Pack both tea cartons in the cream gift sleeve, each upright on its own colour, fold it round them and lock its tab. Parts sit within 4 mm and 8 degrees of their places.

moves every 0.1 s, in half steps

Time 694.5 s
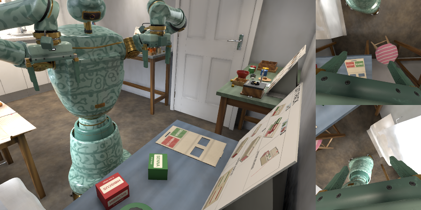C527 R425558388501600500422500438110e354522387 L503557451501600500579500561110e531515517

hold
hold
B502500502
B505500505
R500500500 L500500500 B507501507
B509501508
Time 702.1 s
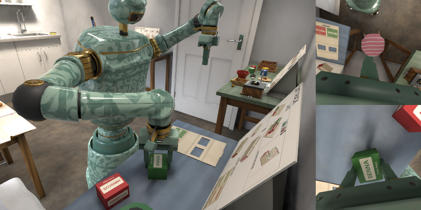C527 R505614357500600500400500503057e434552343 L558557458500600500555500583000e564515529

R500498500 L497500499
R498490501 L494504496498494505500
R499478503 L489510489497484514500
R503460507500502500500 L482522482495472526500
R506446515498506501500 L472530475492462534500
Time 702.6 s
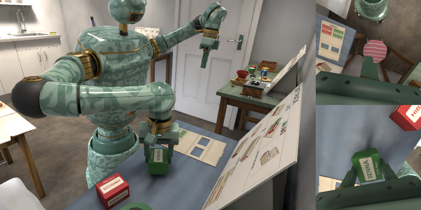C527 R506607357500600500400500505057e435550343 L555561455486599496541509591000e565518528

R512444530498512501500 L471534471490456539500
R520446548500518500500 L468536465490454543500
R527462565500520500500 L468536465489452546500
R531480576500520500500 L470538465489450546500
R534492583500522500500 L474540468489452546500
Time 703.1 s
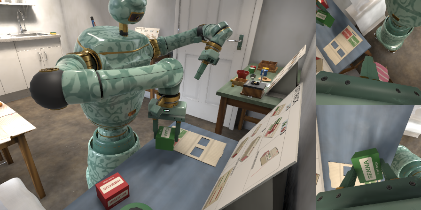C527 R513597374500600499402500522057e445545345 L546571445454585474490524597000e570529531

R534498588502522499500 L476544469489450546500
R534498588502522499500 L480548473489450546500
R534498588500522500500 L485550478488452544500
R534506588500522500500 L488552481488450544500
R532512582502522499500 L491552482490450543500
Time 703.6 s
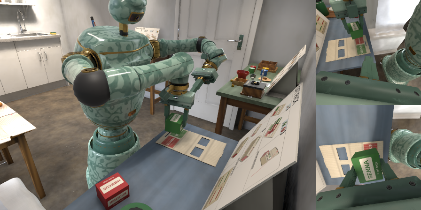C527 R523598398499600500410500543057e465547352 L542585438442557442439516577000e571547541

R528522573501520497500 L492550482489454541500e490570539
R523530560499518498500 L493546483490458539500e488568533
R518528543500514500500 L495536489493468529500
R511520526502508499500 L497522493494478518500
R503510512 L497510497497488508500
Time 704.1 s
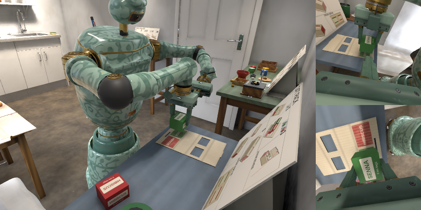C527 R528605410500600500416500554057e477552359 L541595434450538422416500555000e569561548

R499502503
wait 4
L498498501
hold
L498498501
hold
hold
R499508503
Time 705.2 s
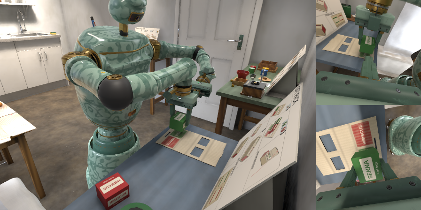C527 R528605410500600500416500554057e477553359 L541595434450537422416500554000e568561549

R499518503500502500500
R499530503
R500536500
R500528500
R498516501
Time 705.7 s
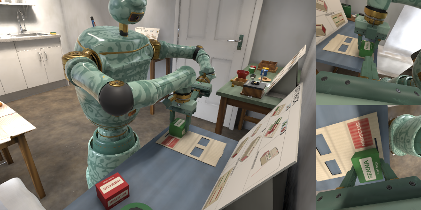C527 R528613410500600500416500555057e477557359 L541595434450537422416500554000e568561549

hold
R500502500
hold
hold
R498502501500500500527
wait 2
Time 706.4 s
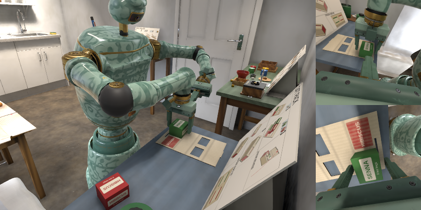C527 R528614410500600500416500555084e476558359 L541595434450537422416500554000e568561549

hold
R500492500
R500482500
R497466497
R492450490
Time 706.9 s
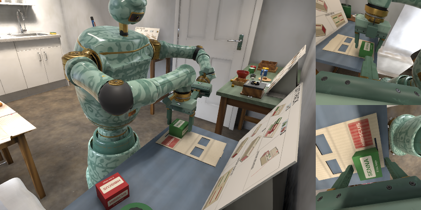C527 R528610410500600500416500555084e476555359 L541595434450537422416500554000e568561549

R480446473498504501500
R468452453498506501500
R455468434500508500500
R446482423500508500500
R440490419501508502500
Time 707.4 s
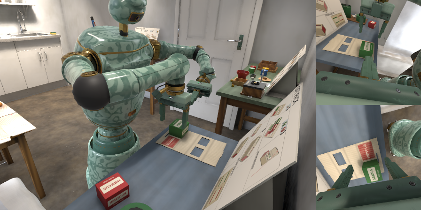C527 R518599396501600500420501559084e462548350 L541595434450537422416500554000e568561549

R440496417501508502500
R442500416498510501500
R441502414498510501500
R439500415501510502500
R440500417501510502500
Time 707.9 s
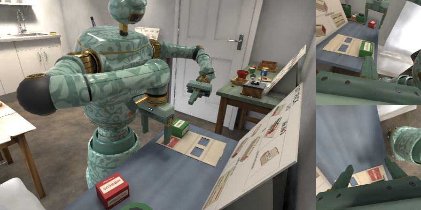C527 R501599373501600501425500566084e435548343 L541595434450537422416500554000e568561549

R441502414498508501500
R442502416498508501500
R442500416499510503500
R439500415499510503500
R442500418498508501500
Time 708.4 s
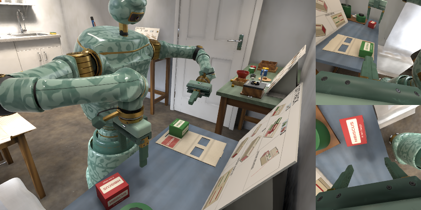C527 R485599349500600501431500573084e413549344 L541595434450537422416500554000e568561549

R446500423498508501500
R456500436498508501500
R469500457
R483500475498502501500
hold
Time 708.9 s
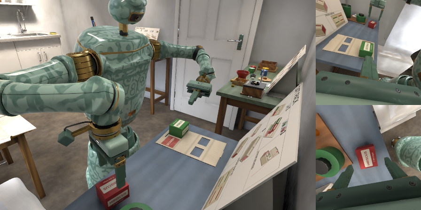C527 R475599334500600500435500576084e403550347 L541595434450537422416500554000e568561549

hold
hold
R498508501
R498520501
R500534500
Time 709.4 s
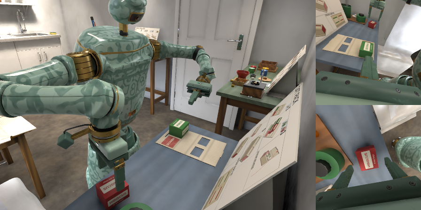C527 R474602334500600500435500576084e403551347 L541595434450537422416500554000e568561549

R502544499500502500500
R500544500
R498540501
R498528501
R500516500
